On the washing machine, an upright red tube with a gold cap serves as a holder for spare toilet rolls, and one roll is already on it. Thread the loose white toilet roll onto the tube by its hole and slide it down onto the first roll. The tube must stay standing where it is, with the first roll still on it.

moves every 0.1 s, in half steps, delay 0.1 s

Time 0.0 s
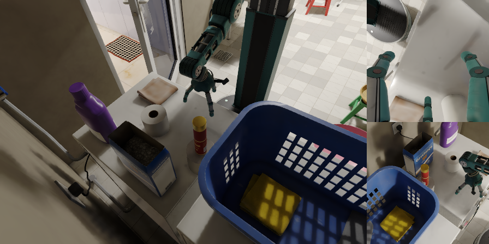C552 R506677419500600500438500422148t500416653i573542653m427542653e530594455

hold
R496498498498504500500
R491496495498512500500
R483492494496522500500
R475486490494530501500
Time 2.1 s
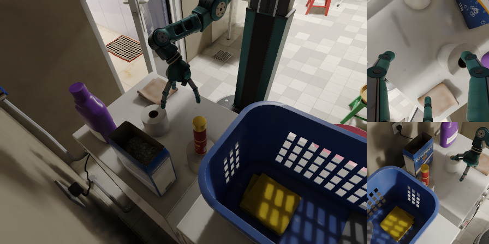C552 R478658409490597478405497531148t500416653i573542653m427542653e518597469

R475476494490534499500
R476476496490536499500
R476476496490536499500
R476476496490536499500
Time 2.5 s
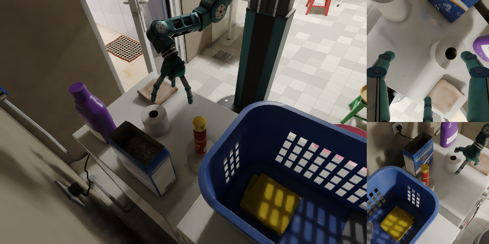C552 R472652408484595475417501555148t500416653i573542653m427542653e519601473

R476476496490536499500
R478478496490534499500
R478478496490534499500
R476478496490536499500
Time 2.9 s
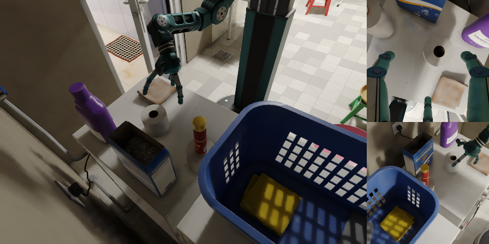C552 R468648408479594473432506573148t500416653i573542653m427542653e520603475

R476478496488536499500
R476478496488534499500
R474476497488534499500
R473476495486534499500
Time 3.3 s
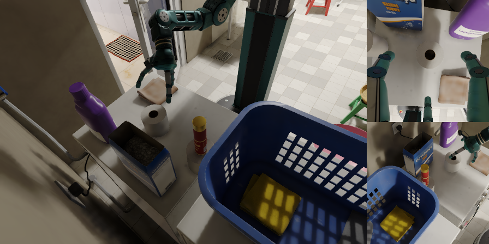C552 R462642407472592471454514588148t500416653i573542653m427542653e522606477

R479478496486528499500
R486482497490522499500
R490490499494514499500
R496496498
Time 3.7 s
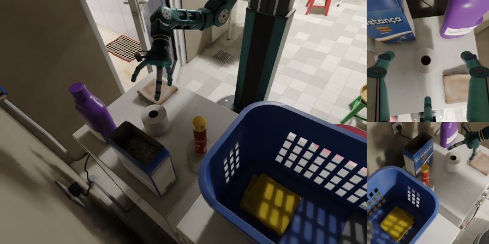C552 R458638406467589469473522594148t500416653i573542653m427542653e523607478

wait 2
R500502500
R500512500e502512500
R500528500e502530500
R500542500e502542500
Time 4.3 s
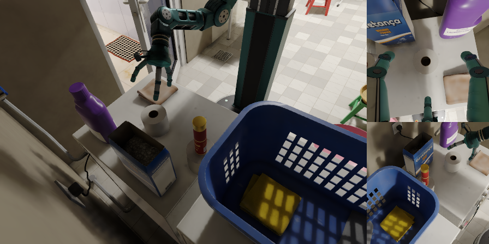C552 R457640406467589469474523594148t500416653i573542653m427542653e523611478

R500548500e502546502
R500548500e502546502
R500542500e500544500
R500528500e500536498
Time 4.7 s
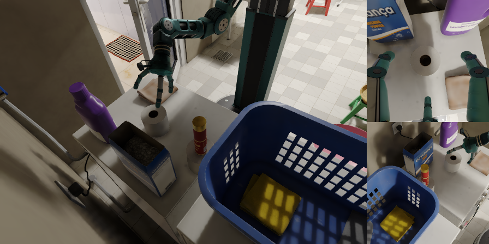C552 R457650406467589469474523594148t500416653i573542653m427542653e523620478

hold
hold
hold
R502502500
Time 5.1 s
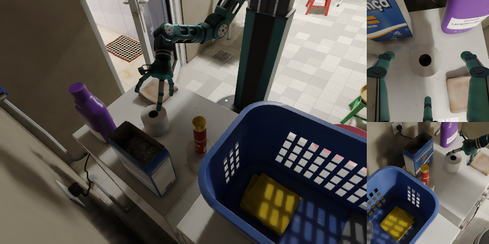C552 R457652406467589469474523594148t500416653i573542653m427542653e523622478

hold
R500504498t500503500i497498500m503498500
R502516496t500505500i496498500m504498500
R503532494i496498500m504498500
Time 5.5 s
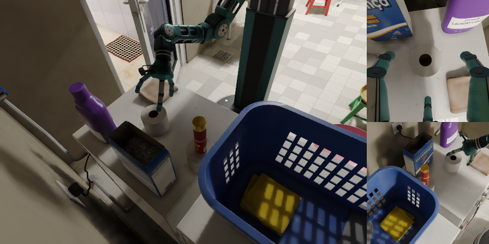C552 R457654405467589469474523594145t500419653i570540653m430540653e523623477

R505550491t500504500i497498500m503498500
R505564491t500500501i499499500m501499500
R503570494t500503501i494497501m506497501
R502566498t500501500i499500500m501500500
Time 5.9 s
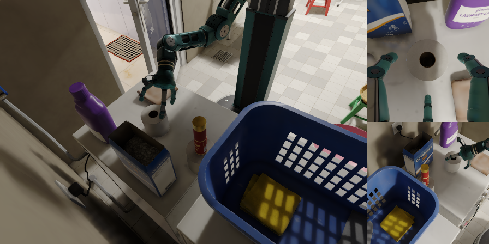C552 R458667404467589469474523594138t500422653i566538653m434538653e525624478

R500558500t500502500i497499501m503499501
R500548500t500503500i495497501m505497501
R500534500t500500499i499500500m501500500
R500522500i503502499m497502499
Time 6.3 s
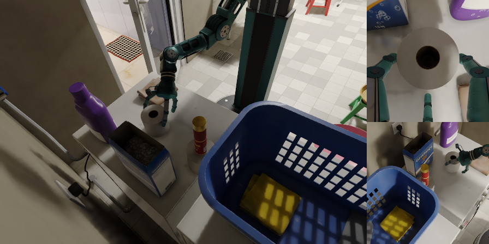C552 R458678404467589469474523594129t500425653i563536654m438536654e525624478

R500512500
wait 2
Rt500501500
Rt500508500i496497499m504497499
Rt500513500i491495499m509495499
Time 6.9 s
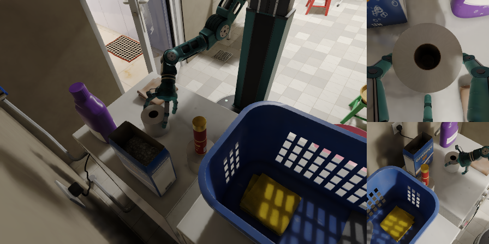C552 R458679404467589469474523594136t500424652i566538653m434538653e525624477

Rt500509501i490494500m510494500
Rt500496500i499499500m505497500
Rt500499501i494496502m502499501
Rt500502501i493496502m502499501
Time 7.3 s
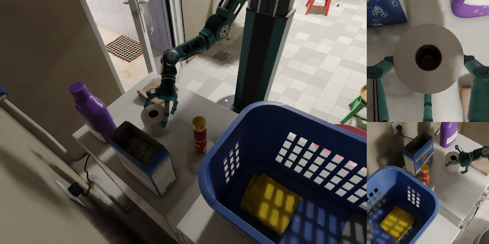C552 R458679404467589469474523594123t500428652i562536652m444533652e525624477

Rt500508501i492495501m505497501
Ri493496501
hold
Rt500505501i493495501
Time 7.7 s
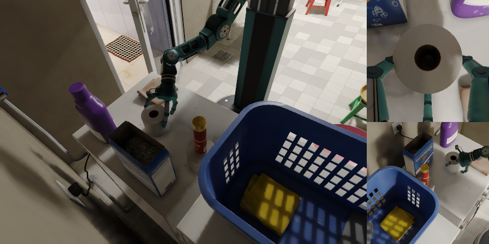C552 R458679404467589469474523594117t500430653i560535652m448530653e525624477

Ri493495501
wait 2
R502494500
R502484500t500505500i494495501
R500468498i494495501
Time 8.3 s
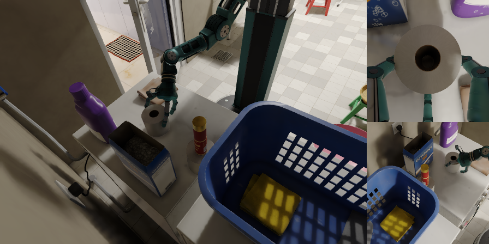C552 R459679404467589469474523594116t500430653i559534653m448530654e525624478

R500454498i495495501
R502440498i494495501
R506430495i495495501
R509418491i495495501
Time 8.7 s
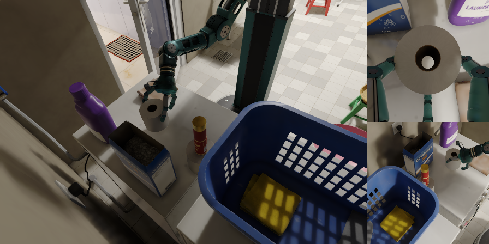C552 R459666403467589469474523594115t500431653i559534653m448530654e526624477

R511408489i495495501
R514402484i495494501
R520402480i495494501
R528404475500498500500i496494501
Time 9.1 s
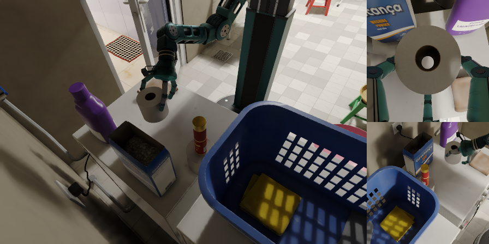C552 R462648400467589469474523594114t500431653i559534653m448530654e525622475

R531408471i496494501
R535412464i496494501
R540416460t499504501i496494500
R548422457t499504501i496494500
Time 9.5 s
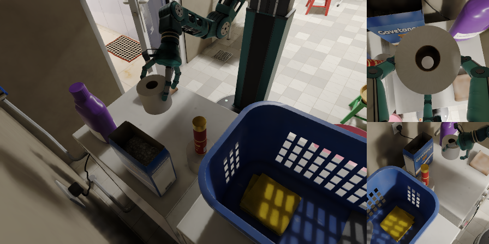C552 R469628393467589469473523594114t500431653i559534653m448530654e523616468

R553426452t499504501i496494500
R557434446i497494501
R560442442i497494501
R564450439t499503500i497494501
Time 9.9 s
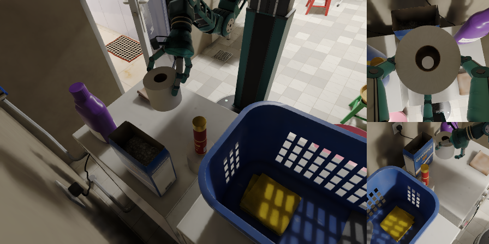C552 R480612382467589469473523594114t500432653i559534653m448530654e526608457

R566458437t499503500i496494500
R570468435t499503500i496494500
R572474432498498502500i496494501
R566482437t499503501i497494501
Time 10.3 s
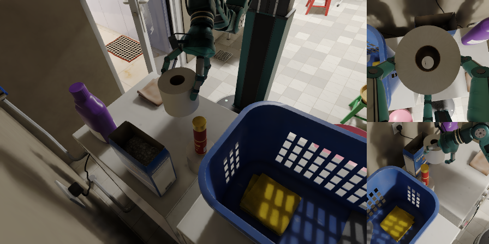C552 R497603365467589469472522593114t500432653i558534652m448530654e535598445

R557492446t499504501i497494501
R542498460t499504501i497494501
R529498473t499504500i497494500
R518498484t499503500i496494500
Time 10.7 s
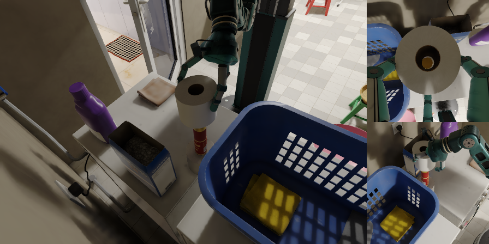C552 R506603356467589469472522593114t500432653i559534653m448530654e540595440

Rt499503500i496494500
Ri497494501
Rt499503501i497494501
Rt499504501i497494501
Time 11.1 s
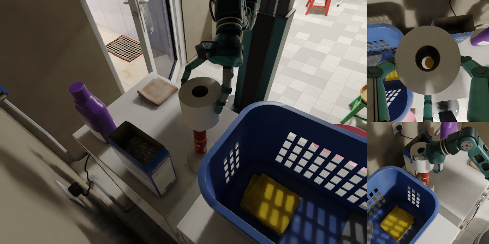C552 R508603355467589468472523593114t500432653i559534653m448530654e542594439

R500500500i497494501
Rt499504500i497494501
Rt499503500i496494501
Rt499503500i496494500
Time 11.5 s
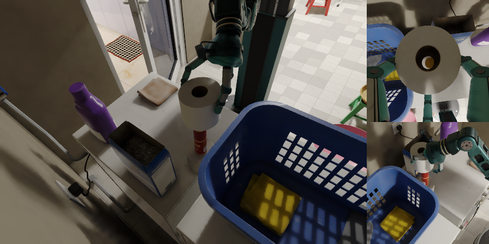C552 R508603355467589468472523593114t500432653i559534653m448530654e542594439

Ri496494501
Ri497494501
R500508502502500502500i497494501
R500524502505500506500t499503501i496494501
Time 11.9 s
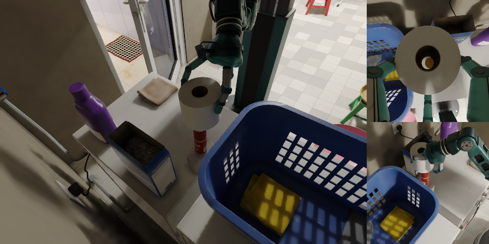C552 R508603355467589469472522593114t500432653i559534653m448530654e542594439

R502534502505500510500t499503501i496494501
R502536500505500510500t499504500i497494500
R500526500503500508500t499504500i497494500
R500516502t499503500i497494500
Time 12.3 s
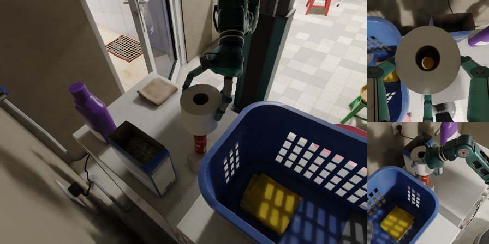C552 R508610355462588472471517594114t500432653i558534653m448530654e544597440

R500508502t499503501i497494501
Rt499503501i497494501
R498502502t499504501i497494501
R496500504t499504500i497494500
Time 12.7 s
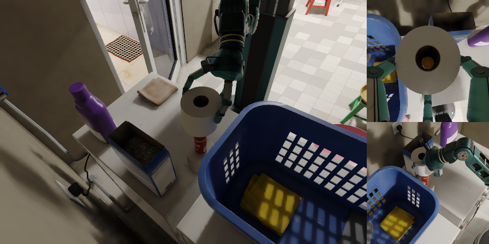C552 R507612355461588472471517594114t500432653i559534653m448530654e545599441

R495500507498500496500t499503500i497494500
R495500507495500494500t499503500i496494500
R495500507496500496500i496494501
Rt499503501i497494501
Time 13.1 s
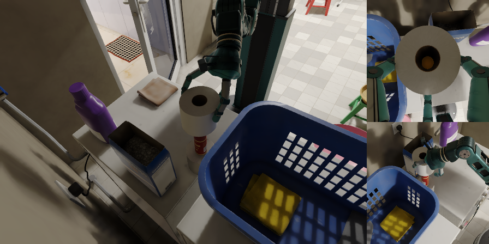C552 R507612356463588470471520594114t500432653i558534653m448530654e544600442

Rt499503501i497494501
Rt499504501i497494501
Rt499504500i497494500
Rt500502500i499497500
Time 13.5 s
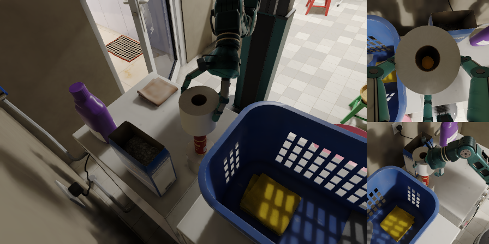C552 R506612356463588470471520594114t500431653i559534653m448530654e543601442

Rt500499500i499500500
Rt500499500i501500500m499501500
Rt500498500i502501500m498501500
Rt500498500i502501500m497502500
Rt500498500i502501500
hold
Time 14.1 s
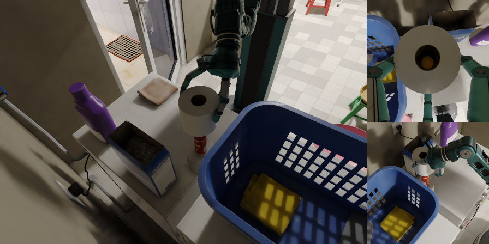C552 R507612357463588470471520594120t500428653i561535653m446531654e543601442

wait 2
R500500502
hold
R498500502
R498500502500500498500
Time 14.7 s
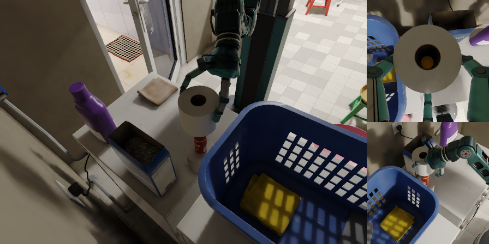C552 R506612357463588470471520594121t500427653i562536653m445532654e543601442

R500500502498500498500
R500500500498500498500
R500502500498500498500
R500502500498500498500
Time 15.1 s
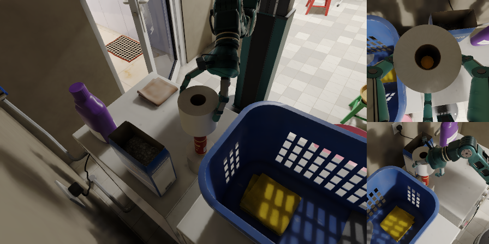C552 R506612357464588469471521593122t500427653i562536652m445532654e543601443

R502504502498500498500t500501501
R502504502498500498500i499499501
R500506500498500498500
R500506500
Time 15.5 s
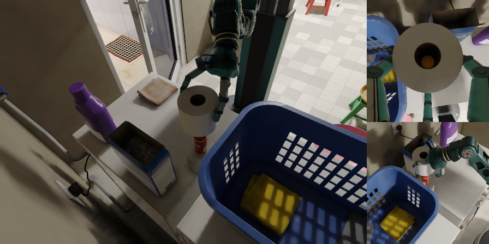C552 R507613357465588467472524593122t500427653i562536653m445532654e543603443

R500508500t500501500
R500508500
R500510500
R500510500
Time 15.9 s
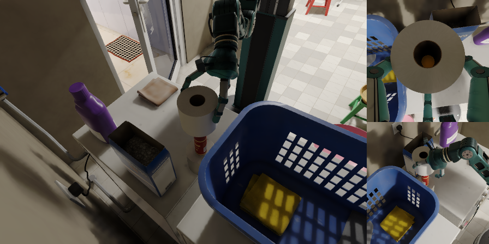C552 R507614357465588467472524593121t500427653i562536653m445532654e543604444

R500508500
R500506500i498499500
hold
hold
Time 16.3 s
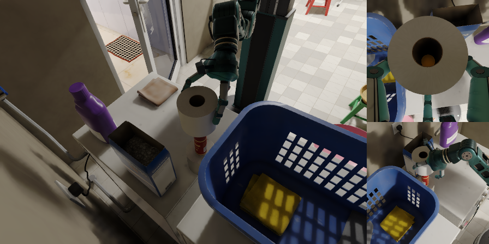C552 R507616357465588467472524593121t500427653i562536653m445532654e543604444

Rt500500499i499500500m499501500
R500498500t500497499i504502500m492505500
R500492500i505503499m491505499
R500476500m493504499
R500462500i501501500
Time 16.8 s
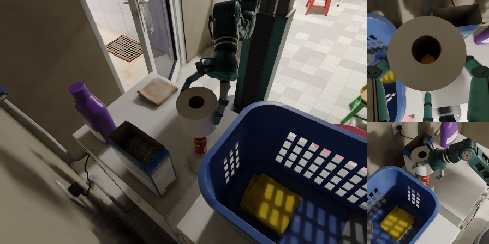C552 R507614357465588467472524593132t500424652i565538652m437536653e543603444

R500450500t500501500i499500500
R500446500
R502454500
R502468500
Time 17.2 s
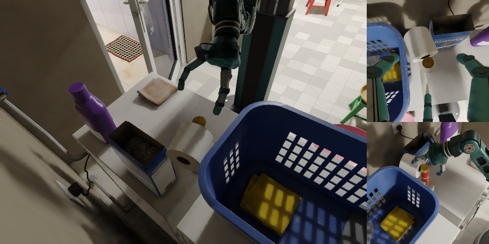C552 R507604357465588467472524593132t500425652i565537652m436537653e542599441

R500482500
R500496500
hold
Rt500503500i498499500m501499499
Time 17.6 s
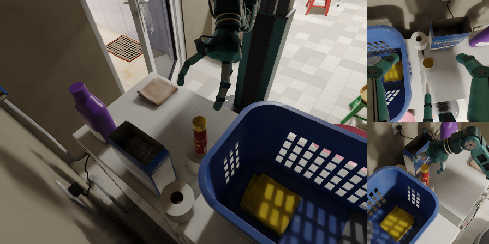C552 R507601357465588467472524593131t500425652i564537652m436537653e542596440

Rt500509500i493496500m506496499
R500502500t500512500i490494500m510494500
Rt500510500i490494500m511494500
Rt500506500i490494500m511494500
Rt500504500i490494500m510494500
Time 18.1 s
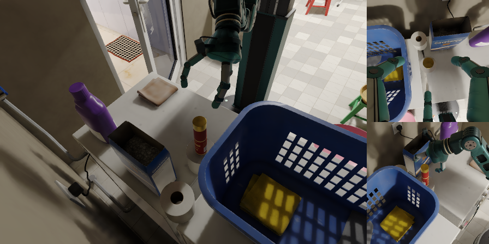C552 R507601357465588467472524593106t500438652i554531652m447530652e542596440

Rt500505500i496497500m505497500
Rt500507500i496498500m503498500
Rt500497500m502499500
Rt500503500i489494499m511494499
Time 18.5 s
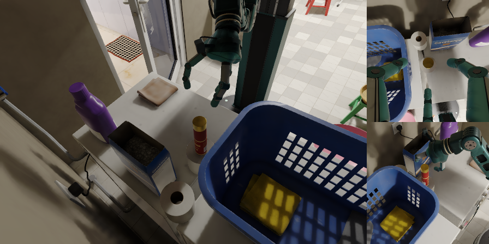C552 R507601357465588467472524593091t500444652i546527652m454526652e542596440

Rt500501500i499499500m501500500
Rt500505500
Rt500504500
hold
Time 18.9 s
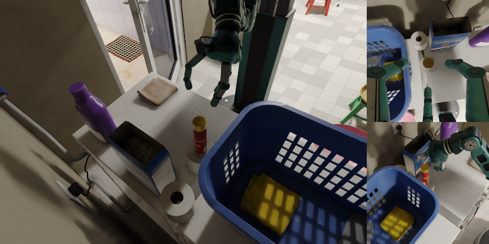C552 R507601357465588467472524593086t500447652i544525652m456525652e542596440

hold
hold
R516486498498496496500t500505500i496497500m504497500
R534472495493490495500
R557464490489484493500t500505500i496497500
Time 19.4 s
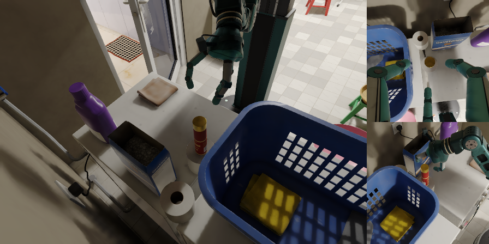C552 R509599356468588465470526592082t500451652i543525652m458524652e542596440

R577464488487480489500t500505500i496498500m504498500
R589468489485478489500t500506499i492495499m508495499
R591474487485478489500t500501500i498499500m502499500
R591480487485478487500t500506499i493496499m507496499
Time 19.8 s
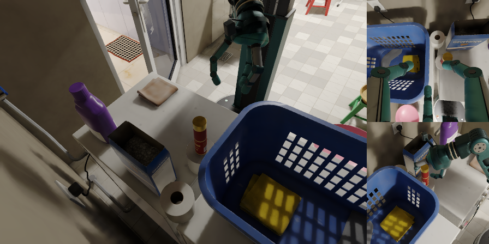C552 R527592353480585451459537583067t500457652i536521652m464521652e545597439

R591482487485478487500t500499501i502501501m498501501
R591486487485478489500
R593488485485478489500
R593490486485478487500t500499500
